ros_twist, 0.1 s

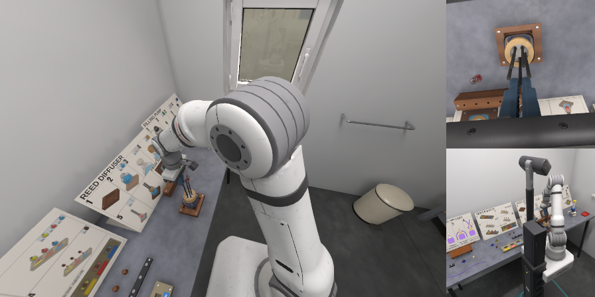R 297 427 215, 0 -2 -100, -100 1 0, 4. Base. Camera 2 169 766, 68 17 -71, 24 -97 0

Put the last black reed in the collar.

twist: {linear: {x: 0.000, y: 0.000, z: 0.000}, angular: {x: 0.00, y: 0.00, z: 0.00}}
gripper: {position: 0.019}
cmd_vel: {linear: {x: 0.000, y: 0.000}, angular: {z: 0.00}}
